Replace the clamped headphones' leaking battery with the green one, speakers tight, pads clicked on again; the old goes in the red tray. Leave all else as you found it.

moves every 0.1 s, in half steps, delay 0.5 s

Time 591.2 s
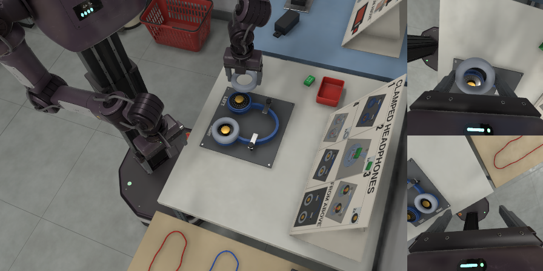C559 R446727366500600500424500434110e368697405 L502753449500600500590500457086e519636509

L500556506500546500500
L499544501499524499500e513522473
L496528501e507516482
L499516499e504512487
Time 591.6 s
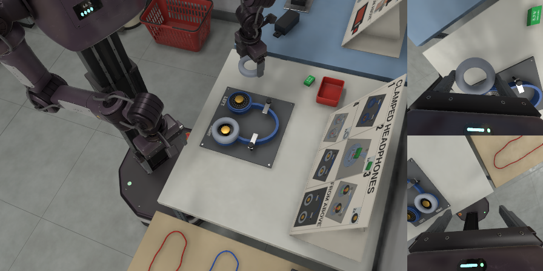C559 R446727366500600500424500434110e368697405 L509758464500600500534500406086e517632514

L494512503501500501518e503510492
L499504499500502500500
hold
hold
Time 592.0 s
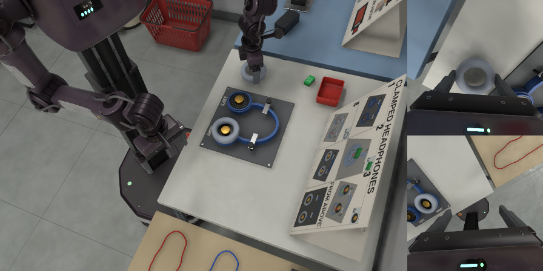C559 R446727366500600500424500434110e368697405 L509767464500600499513499401086e519637509

hold
hold
hold
hold
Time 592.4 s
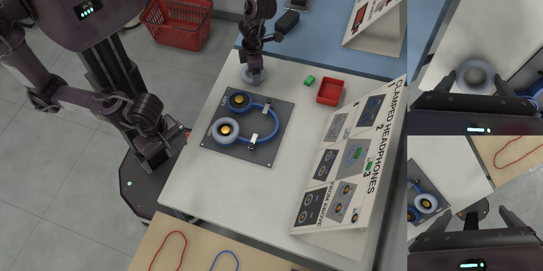C559 R446727366500600500424500434110e368697405 L509770464500600500513500401087e519638508

L497484500501516499500
L497468500501538499460
L497450500500560500460
L497440500500580500460
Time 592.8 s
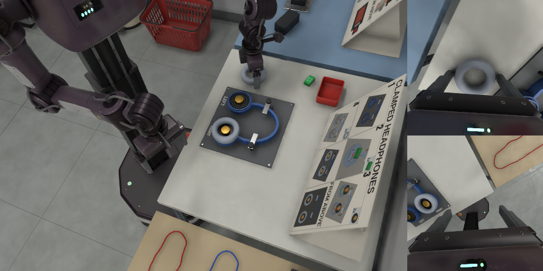C559 R446727366500600500424500434110e368697405 L509770464500600499513499401104e519638508

L493444490500592500500
L487458479500598500500
L483476463500600500460
L479490453500600500460
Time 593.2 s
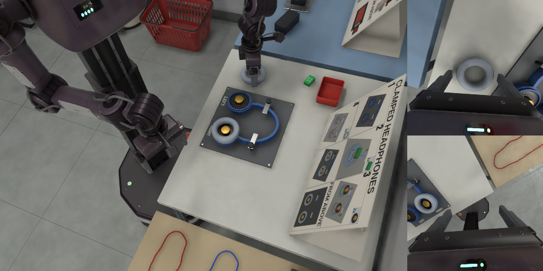C559 R446727366500600500424500434110e368697405 L509763465500600500485500401104e518634511

L476496448500600500500
L476498448501600499500e522522455
L474500449501600499500e524520448
L474498449500600500500
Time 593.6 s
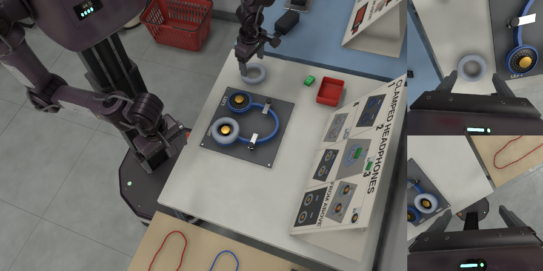C559 R446727366500600500424500434110e368697405 L507754460500600499423500437067e517631513

L474498449500600500500
L476500451500600500500
L477502452500600500500
L479506456500594500500e514510441
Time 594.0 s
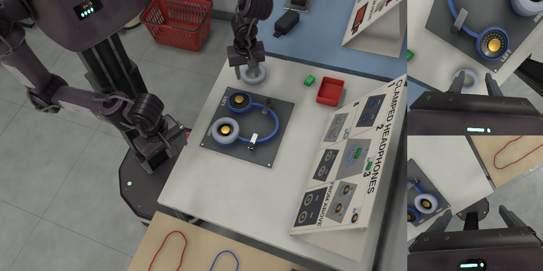C559 R446727366500600500424500434110e368697405 L502754448501600500400501509042e522636504

L484514470500578500500e508510446
L491524486501560499500
L494526497500534500500
L497522500
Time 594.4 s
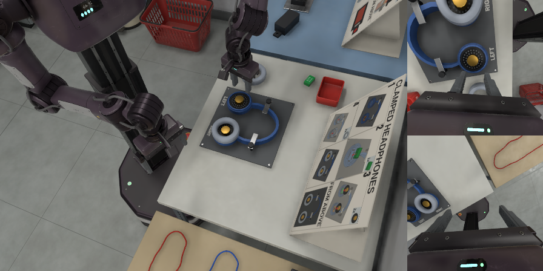C559 R446727366500600500424500434110e368697405 L497754437500600500435500576042e525641492

L497516503
L497510500500500500460
L497504497
L497502500
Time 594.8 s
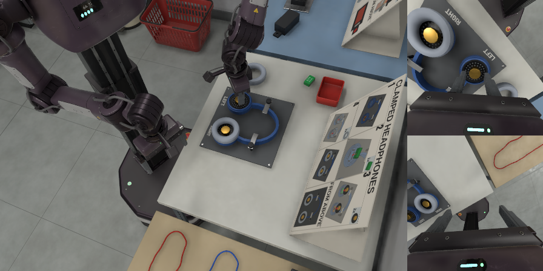C559 R446727366500600500424500434110e368697404 L495760433500600500476500597042e526643484

hold
hold
hold
hold
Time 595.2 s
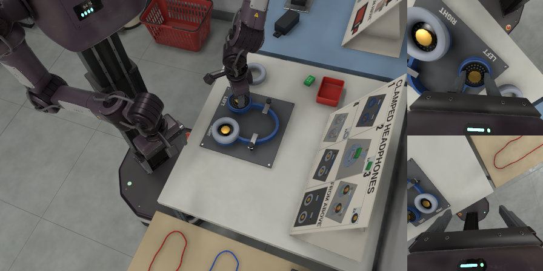C559 R446727366500600500424500434110e368697404 L495762433500600500477500597042e526644483

hold
L497498500500476500500
L497498500500450500500
L497498500500422500500
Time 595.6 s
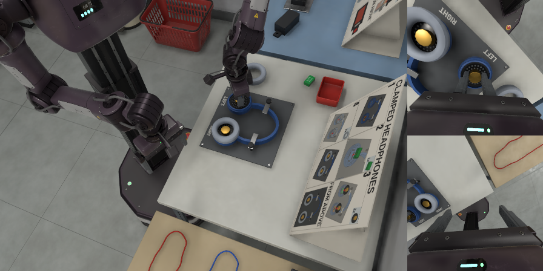C559 R446727366500600500424500434110e368697405 L495762433500600500476500597028e526644483

L497498500500400500500
L497498500500392500500
L499498501500392500500
L497498503500392500500
L496498501500394500500
